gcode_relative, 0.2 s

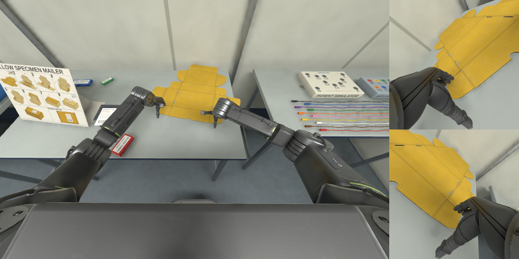R 559 -115 827, -8 1 -100, 97 -21 -9, 81, tips 13 -10 103, 17 86 105, 3 89 105, -11 90 102, -24 88 86. L 624 195 827, -8 1 -100, -97 21 8, 81, tips 13 10 103, 18 -89 104, 3 -90 105, -11 -90 102, -24 -88 86. Base. Head 0 57. Camera 124 1 1413, 53 0 -84, 0 -100 0

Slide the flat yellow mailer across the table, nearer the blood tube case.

T1 G91 G1 X1.4 Y3.0 Z-6.8
T2 G91 G1 X-0.2 Y-3.4 Z-5.8
